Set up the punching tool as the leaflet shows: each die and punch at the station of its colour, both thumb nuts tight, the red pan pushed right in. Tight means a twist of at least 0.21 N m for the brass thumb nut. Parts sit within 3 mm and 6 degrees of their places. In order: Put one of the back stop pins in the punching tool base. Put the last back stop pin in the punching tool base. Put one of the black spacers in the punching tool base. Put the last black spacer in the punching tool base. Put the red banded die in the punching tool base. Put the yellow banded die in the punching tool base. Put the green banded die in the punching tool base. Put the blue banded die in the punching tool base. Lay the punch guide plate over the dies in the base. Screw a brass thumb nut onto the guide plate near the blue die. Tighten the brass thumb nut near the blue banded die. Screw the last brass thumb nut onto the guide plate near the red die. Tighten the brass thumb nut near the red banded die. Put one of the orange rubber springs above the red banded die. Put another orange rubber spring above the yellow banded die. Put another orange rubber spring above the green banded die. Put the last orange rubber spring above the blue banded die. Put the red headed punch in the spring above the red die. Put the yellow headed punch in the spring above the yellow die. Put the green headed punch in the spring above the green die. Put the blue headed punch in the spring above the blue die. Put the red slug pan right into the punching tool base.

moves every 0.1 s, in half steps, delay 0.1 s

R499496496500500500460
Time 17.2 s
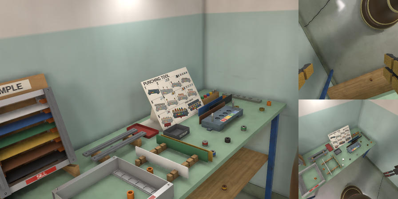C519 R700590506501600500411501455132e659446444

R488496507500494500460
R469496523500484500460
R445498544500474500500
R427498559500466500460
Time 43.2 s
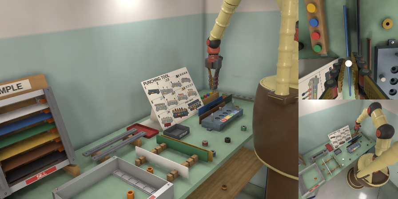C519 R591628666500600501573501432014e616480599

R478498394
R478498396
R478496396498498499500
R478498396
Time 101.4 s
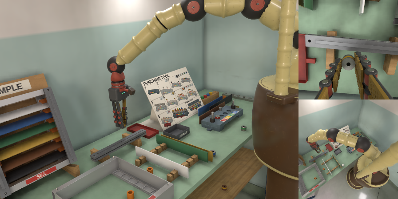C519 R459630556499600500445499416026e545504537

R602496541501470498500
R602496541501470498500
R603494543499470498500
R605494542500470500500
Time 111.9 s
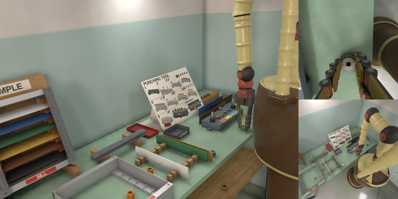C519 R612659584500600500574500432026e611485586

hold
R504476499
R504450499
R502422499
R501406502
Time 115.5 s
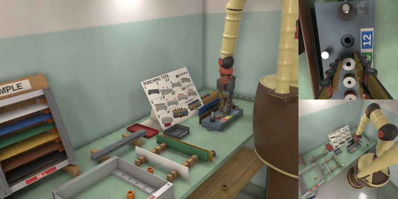C519 R598650622500600500573500432026e612480593

hold
hold
R501498498500500500516
hold
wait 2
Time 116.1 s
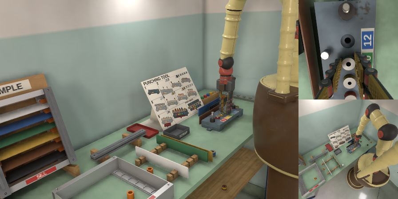C519 R598650622500600500573500432026e611481593

hold
hold
hold
hold
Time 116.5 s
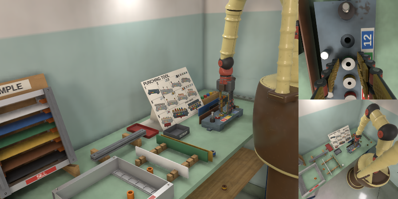C519 R598651622500600500573500432042e611481593

hold
hold
R502474499
R501450496
R495426483
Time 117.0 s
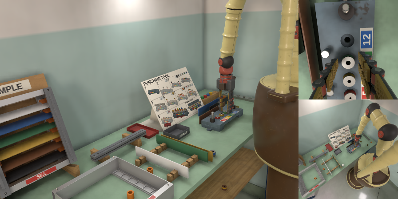C519 R598647622500600500573500432042e612480592

R490420461
R477438436
R466466412
R463488400
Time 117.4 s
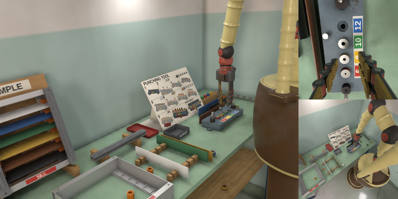C519 R594634612500600501573500432043e612467581

R461496401
R463498400
R465498400
R465498400
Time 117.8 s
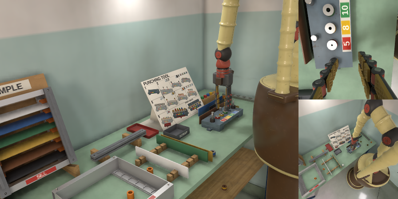C519 R585633591501600501573500432042e604463570

R464498398
R462498398
R462498398
R463498400
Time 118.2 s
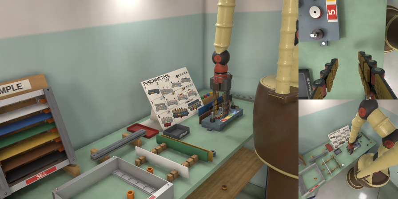C519 R577633569500600501573500432042e595462557

R463498400
R463498400
R463498400500500500500e473506422
R463498400e479508421
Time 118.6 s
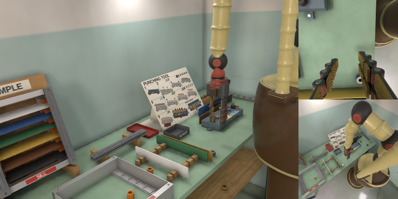C519 R568633548500600500573500432042e586461543

R461500403e476508426
R468512413e462518442
R476528432
R486536462
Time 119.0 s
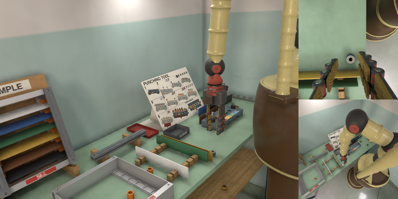C519 R560635529500600501573500432043e581463526

R498536486
R503526497
R504514499
R504504499
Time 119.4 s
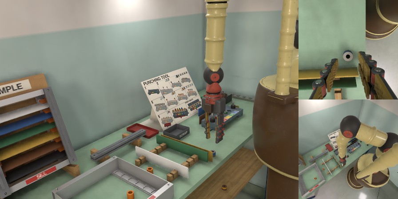C519 R559642526500600500573500432042e575469524

hold
hold
hold
R497514497e477516500
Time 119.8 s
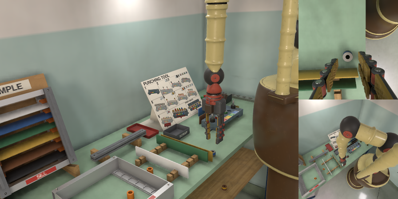C519 R559643525500600500573500432043e575470524

R494530493
R494544493
R497550497
R499544498
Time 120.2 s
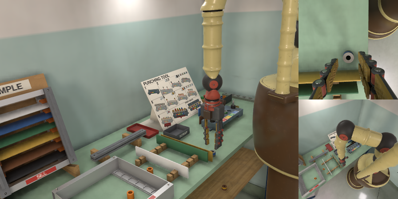C519 R557650524501600500573499432042e570476523

R504534499
R504524499
R504514499
R502506499
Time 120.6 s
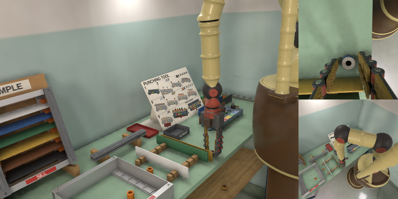C519 R557658524500600500573500432042e565484524

R502500499
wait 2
R504496499500500500460
R504496499500500500460
R502496499500500500460
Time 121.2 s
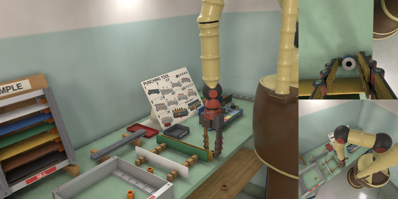C519 R557659524500600500573500432042e565485524

hold
R502498499501500502462
hold
R504498499500500500500
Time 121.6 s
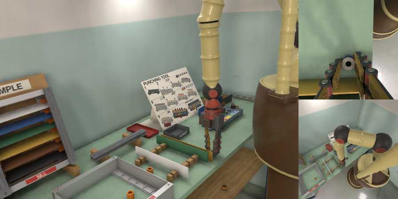C519 R557659524500600500573500432027e565485524

hold
hold
hold
R502474499e514482496
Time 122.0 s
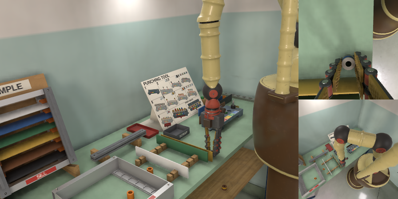C519 R557659524500600500573500432026e565485524

R502448499e534456495
R502420499e554432494
R504404501e567422495
R510400516
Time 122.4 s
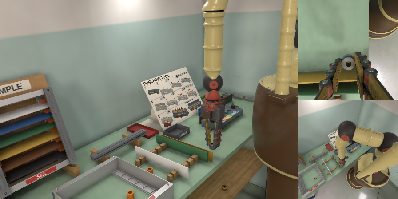C519 R557646525500600500573500432026e572476523

R518410537
R530440565
R538470587
R547490599
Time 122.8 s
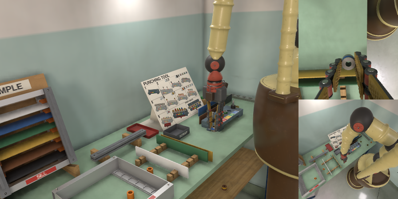C519 R562631535500600500573500432026e586461528

R548496601
R547496599502500499500
R549496597
R549496599
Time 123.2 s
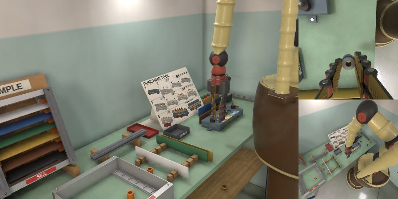C519 R572630556500600499573500432026e593459543

R547498599
R546498602
R546498602
R548498601502500499500
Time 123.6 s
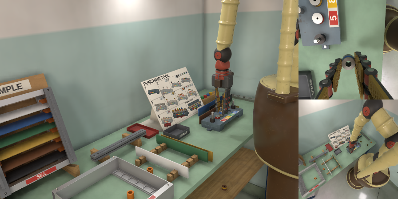C519 R581630578499600499573500432026e601460558

R548496601
R550496601
R548496601
R547498599
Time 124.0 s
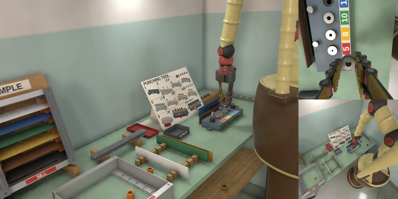C519 R591630599499600499573500432026e610462570

R548498601
R548502601
R547510597
R537534575
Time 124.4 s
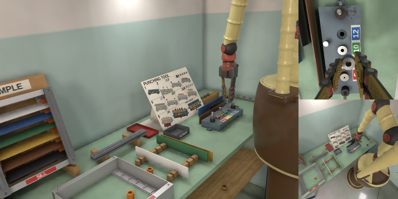C519 R601631621500600499573500432026e618465581

R524556550
R513558524
R504544507
R502528499
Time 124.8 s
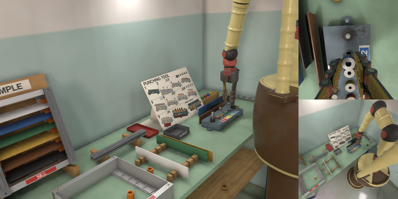C519 R606642630500600499573499432026e620475591

R501518498
R501510498
R502506499
R501502502
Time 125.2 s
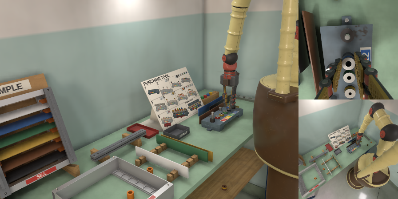C519 R606646630500600500573500432026e619479593

R502500499
hold
hold
hold
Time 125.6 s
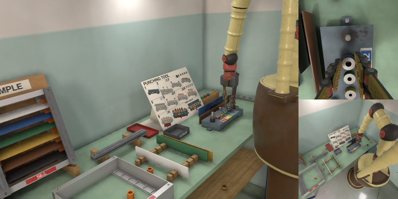C519 R606647630500600500573500432026e619480594

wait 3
R502502499
R504506499
R503510497
R501510498
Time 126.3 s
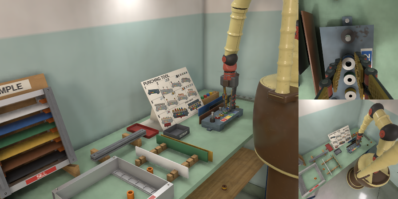C519 R606648630500600500573500432026e619481594

R501510498
R501506498
R501502498
hold
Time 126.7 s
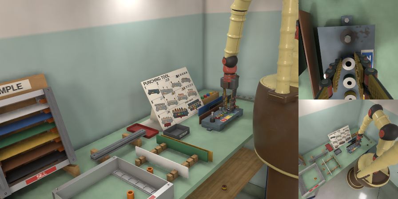C519 R606650630500600500573500432026e618483595

hold
R502498499500500500530
hold
hold
hold
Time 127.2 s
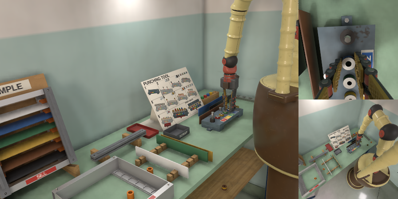C519 R606650630500600500573500432026e618483595

hold
R501498498
hold
hold
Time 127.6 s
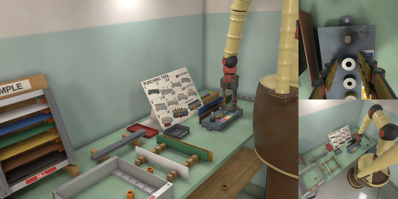C519 R606651630500600500573500432048e618483595

hold
hold
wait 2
R502472499
R502448501500504500500
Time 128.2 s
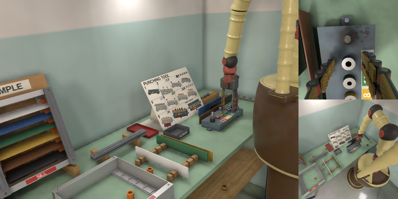C519 R606650630500600500573500432056e618483595

R509428512500524500500
R516426523500546500500
R519442534500562500500
R522466537498568501500
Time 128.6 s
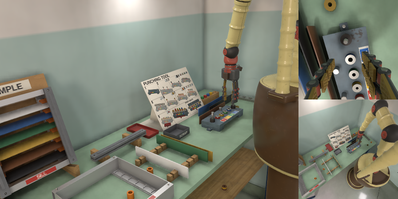C519 R608636633500600501556501417056e622473590

R521484540498572501500
R521490540500572500500
R522494537499572498500
R524496537500572500500
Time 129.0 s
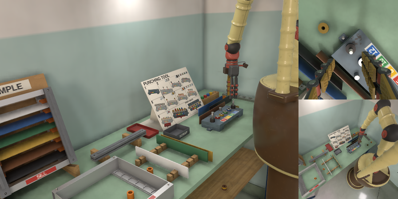C519 R612633642500600500506500400056e626472592

R524496535502572499500
R524498535501572498500
R521498538499572498500
R521496538500572500500
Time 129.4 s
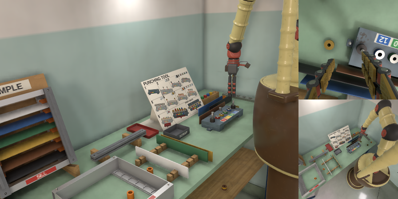C519 R617633650500600500453500412056e629474596

R522496537502572499500
R522496536500572500500
R522496537500572500500
R522496537502572499500
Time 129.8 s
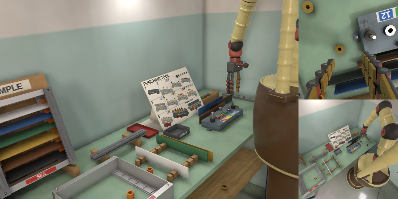C519 R622633659499600499414499449056e632477599

R520498536501572498500
R520498536499572498500
R521496538500570500500
R522496537502572499500
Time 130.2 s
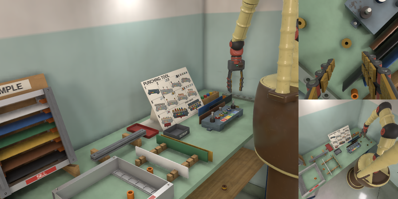C519 R627633667500600499400500500056e635480603

R522496536500572500500
R522496536500572500500
R520496536502572499500
R519498534501572498500
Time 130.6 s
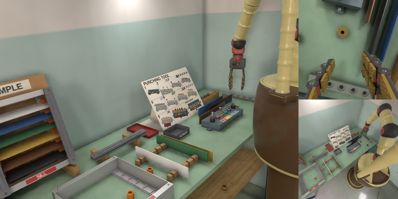C519 R631633676499600499414500552056e638483607

R521496538499572498500
R521496538500572500500
R520496536502572499500
R520496536502572499500
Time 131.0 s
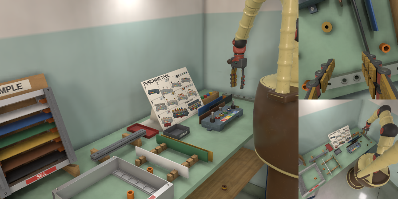C519 R636633684500600499453500589056e641488610

R519496534500572500500
R519496534500570500500
R521496538501570498500
R522498536501572498500
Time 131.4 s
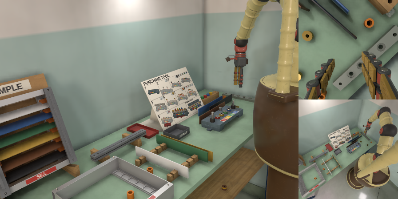C519 R641633693499600499505501600056e643492614

R520496536502572499500
R520498536500572500500
R519510532500566500500
R516524529502558499500
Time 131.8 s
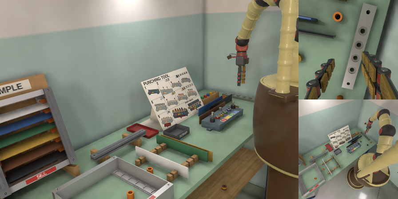C519 R645634701500600499556501583056e646498617

R509534516502536499500
R503532503
R499524496
R499512496
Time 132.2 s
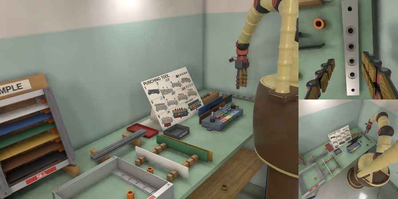C519 R647641705499600500572501569056e647507620

hold
hold
hold
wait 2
R497496495
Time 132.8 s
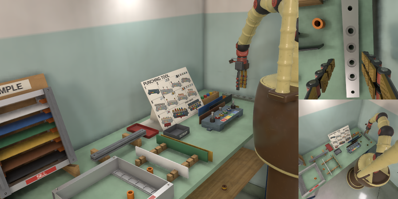C519 R647643704500600500572500569056e647508621

hold
hold
hold
R509510502
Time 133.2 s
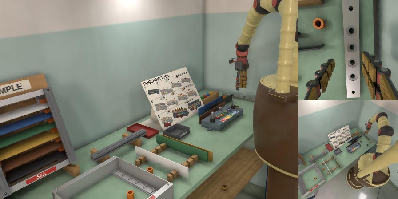C519 R647643704500600500572500569056e647508621

R518528506
R515546502500502500500
R504550501
R497550497
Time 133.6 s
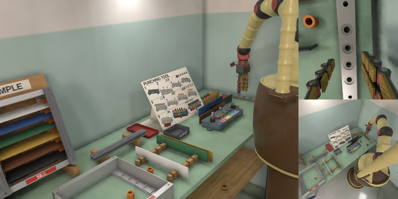C519 R650650705499600500573501569056e649514622

R497542497
R499530496
R501518496
hold
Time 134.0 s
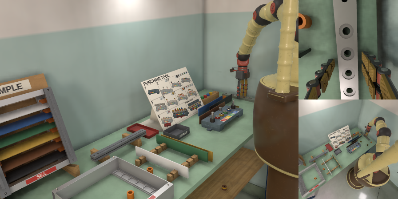C519 R649659705500600500573500569056e649522624

R499498498
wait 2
R499496496500500500460
R499496496500500500460
R499496496500500500460
hold
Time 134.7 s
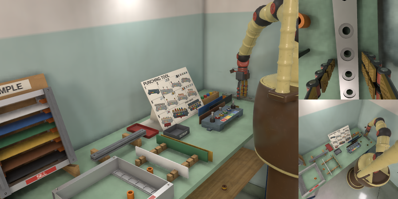C519 R649660705499600500573500569056e649523624

hold
R499494498500500500460
R499494498500500500460
R499496498502500499490
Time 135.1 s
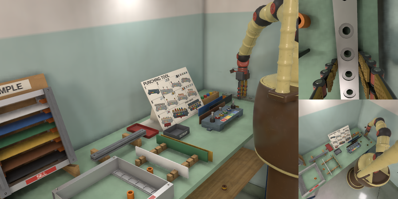C519 R649660705499600500573501569040e649523624

R499496498502500499490
R499496498499500498490
hold
hold
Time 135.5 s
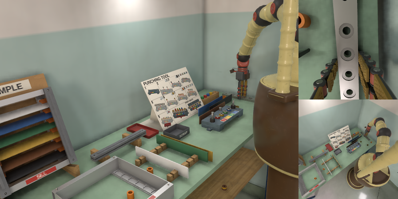C519 R649660705500600500572500569040e649523624

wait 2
R499472498
R499444498
R498406501
R498374499502496501500
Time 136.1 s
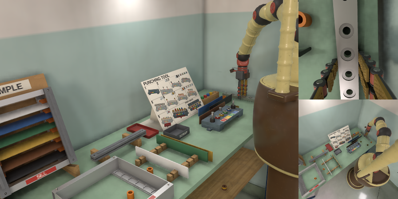C519 R650658705500600499572500569040e648520623

R492374486502480501500
R485394473500460500500
R475432461498444499500
R471460460500434500500
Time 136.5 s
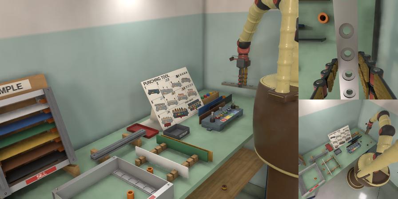C519 R648636702500600501561500580040e647500618

R471480454500432500500
R473486453500432500500
R473484451498432501500
R471486452498432501500
